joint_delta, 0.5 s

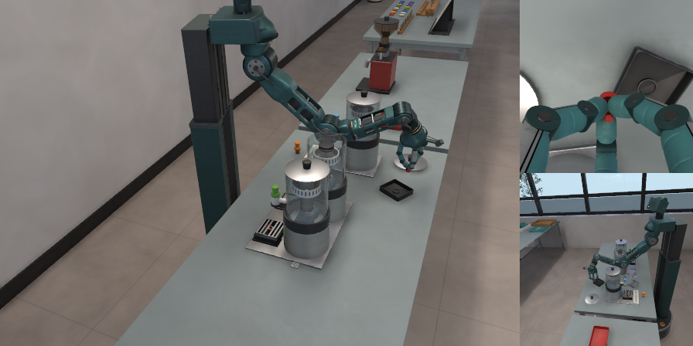R joints 6 40 76 26 -85 144, 629 -4 99, 0 2 -100, -81 -58 -1, 2, tips 0 -7 152, 9 5 152, -9 5 152. Torso joints 611. Base. Camera 382 -1516 1008, -18 83 -54, 98 18 -5

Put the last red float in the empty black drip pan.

R556449564554435400498t500508496i486493492m514491491 B500500500
